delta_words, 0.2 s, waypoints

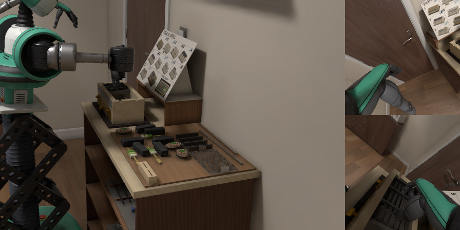R -257 581 1973, 4 100 0, -37 1 93, 28, tips 15 17 124, 16 75 125, 6 45 63, -10 43 56, -22 41 51. L -573 337 2268, 0 100 0, -85 0 -53, 96, tips 15 12 123, 21 -106 124, 4 -106 125, -13 -107 122, -28 -104 102. Base. Camera 1525, 2 34 94, 100 -5 0

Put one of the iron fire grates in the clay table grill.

R left 1 down 20 away 4 tipleft 1 close 15t502527494i503474493m500500500r500500500l501499500 L right 0 tipaway 0 B500500500
